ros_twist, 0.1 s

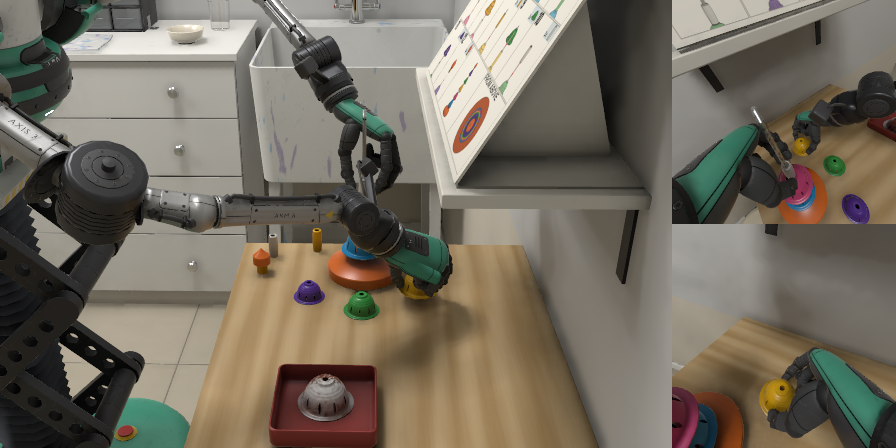R 676 -75 34, 0 43 -90, 100 0 -1, 28, tips 15 17 124, 15 75 126, 6 44 64, -9 40 57, -21 40 52. L 588 9 162, -9 -35 -93, -96 27 0, 26, tips 15 -26 124, 23 -67 126, 6 -68 125, -10 -40 63, -22 -39 59. Base. Camera 590 -1102 653, -4 89 -45, 100 4 -1

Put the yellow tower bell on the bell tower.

right_twist: {linear: {x: -0.060, y: 0.015, z: 0.199}, angular: {x: 0.03, y: -0.03, z: -0.01}}
right_gripper: {position: 0.013}
right_thumb: {thumb_x: 0.000, thumb_y: 0.000, thumb_z: 0.000}
right_index: {index_x: 0.000, index_y: 0.000, index_z: 0.000}
right_middle: {middle_x: 0.000, middle_y: 0.000, middle_z: 0.000}
right_ring: {ring_x: 0.000, ring_y: 0.000, ring_z: 0.000}
right_little: {little_x: 0.000, little_y: 0.000, little_z: 0.000}
left_twist: {linear: {x: 0.000, y: 0.032, z: 0.007}, angular: {x: 0.00, y: 0.00, z: 0.00}}
left_gripper: {position: 0.026}
left_thumb: {thumb_x: 0.000, thumb_y: 0.000, thumb_z: 0.000}
left_index: {index_x: 0.000, index_y: 0.000, index_z: 0.000}
left_middle: {middle_x: 0.000, middle_y: 0.000, middle_z: 0.000}
left_ring: {ring_x: 0.000, ring_y: 0.000, ring_z: 0.000}
left_little: {little_x: 0.000, little_y: 0.000, little_z: 0.000}
cmd_vel: {linear: {x: 0.000, y: 0.000}, angular: {z: 0.00}}
